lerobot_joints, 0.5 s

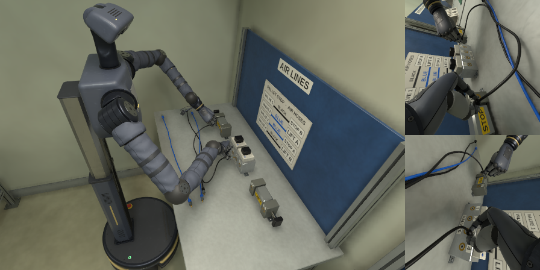R joints 34 35 -61 96 32 -37 -33, 559 -89 954, 58 -12 -80, 19 98 0, 4, tips 14 34 124, 16 59 125, 7 45 63, -10 43 56, -22 42 50. L joints 70 53 -112 98 10 -14 20, 550 204 954, 55 14 -82, -24 97 0, 7, tips 11 -24 125, 17 -48 125, 6 -45 62, -10 -42 56, -22 -42 51. Torso joints 886. Base. Camera 179 -910 1854, 20 74 -64, 97 -24 3
{"right_j1.pos": 33.5, "right_j2.pos": 35.4, "right_j3.pos": -61.2, "right_j4.pos": 96.5, "right_j5.pos": 32.4, "right_j6.pos": -36.7, "right_j7.pos": -33.4, "right_grip.pos": 4, "right_thumb_x.pos": 14.1, "right_thumb_y.pos": 33.9, "right_thumb_z.pos": 123.9, "right_index_x.pos": 15.6, "right_index_y.pos": 59.4, "right_index_z.pos": 125.3, "right_middle_x.pos": 6.5, "right_middle_y.pos": 45.4, "right_middle_z.pos": 62.7, "right_ring_x.pos": -10.2, "right_ring_y.pos": 43.5, "right_ring_z.pos": 55.7, "right_little_x.pos": -22.1, "right_little_y.pos": 42.1, "right_little_z.pos": 50.4, "left_j1.pos": 70.0, "left_j2.pos": 52.6, "left_j3.pos": -112.3, "left_j4.pos": 98.5, "left_j5.pos": 9.7, "left_j6.pos": -14.3, "left_j7.pos": 20.2, "left_grip.pos": 7, "left_thumb_x.pos": 11.0, "left_thumb_y.pos": -24.3, "left_thumb_z.pos": 125.0, "left_index_x.pos": 17.2, "left_index_y.pos": -47.9, "left_index_z.pos": 124.6, "left_middle_x.pos": 6.2, "left_middle_y.pos": -44.8, "left_middle_z.pos": 62.5, "left_ring_x.pos": -10.0, "left_ring_y.pos": -42.3, "left_ring_z.pos": 55.9, "left_little_x.pos": -21.9, "left_little_y.pos": -41.7, "left_little_z.pos": 50.7, "t1.pos": 886.2, "forward.pos": 0.0, "left.pos": 0.0, "turn_left.pos": 0.0}

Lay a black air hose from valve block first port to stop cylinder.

{"right_j1.pos": 40.2, "right_j2.pos": 21.1, "right_j3.pos": -70.6, "right_j4.pos": 81.1, "right_j5.pos": 39.7, "right_j6.pos": -31.2, "right_j7.pos": -44.4, "right_grip.pos": 0, "right_thumb_x.pos": 17.0, "right_thumb_y.pos": 52.1, "right_thumb_z.pos": 117.6, "right_index_x.pos": 18.5, "right_index_y.pos": 41.1, "right_index_z.pos": 117.7, "right_middle_x.pos": 6.5, "right_middle_y.pos": 45.4, "right_middle_z.pos": 62.5, "right_ring_x.pos": -10.4, "right_ring_y.pos": 43.7, "right_ring_z.pos": 55.5, "right_little_x.pos": -21.3, "right_little_y.pos": 41.2, "right_little_z.pos": 51.1, "left_j1.pos": 71.0, "left_j2.pos": 46.8, "left_j3.pos": -117.7, "left_j4.pos": 87.1, "left_j5.pos": 9.9, "left_j6.pos": 0.6, "left_j7.pos": 16.1, "left_grip.pos": 0, "left_thumb_x.pos": 16.7, "left_thumb_y.pos": -50.3, "left_thumb_z.pos": 117.6, "left_index_x.pos": 21.4, "left_index_y.pos": -27.5, "left_index_z.pos": 115.0, "left_middle_x.pos": 6.2, "left_middle_y.pos": -44.8, "left_middle_z.pos": 62.4, "left_ring_x.pos": -10.4, "left_ring_y.pos": -41.8, "left_ring_z.pos": 56.6, "left_little_x.pos": -21.5, "left_little_y.pos": -41.7, "left_little_z.pos": 50.6, "t1.pos": 886.2, "forward.pos": 0.0, "left.pos": 0.0, "turn_left.pos": 0.0}
